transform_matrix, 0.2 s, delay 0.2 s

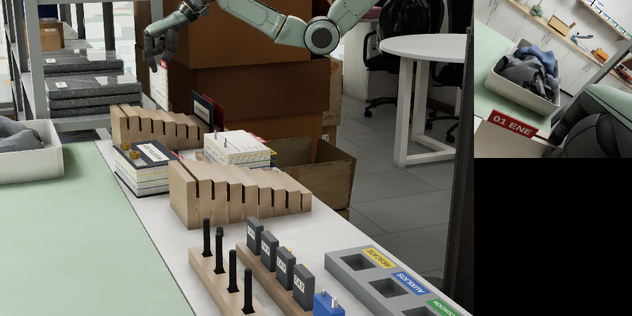R 810 105 240, 11 5 -99, 96 26 12, 0, tips 19 48 148, 22 65 150, 8 54 76, -13 51 68. Base. Camera 286 1945 583, 15 -94 -31, -99 -16 -1
matrix: -0.264 0.958 0.115 0.810 0.964 0.260 0.048 0.105 0.016 0.123 -0.992 0.240; gripper: 0.000; thumb: 0.019 0.048 0.148; index: 0.022 0.065 0.150; middle: 0.008 0.054 0.076; ring: -0.013 0.051 0.068
base: 0.000 0.000 0.000

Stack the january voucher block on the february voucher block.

matrix: -0.266 0.931 0.250 0.760 0.963 0.247 0.105 0.165 0.035 0.269 -0.963 0.272; thumb: 0.026 0.084 0.130; index: 0.029 0.029 0.129
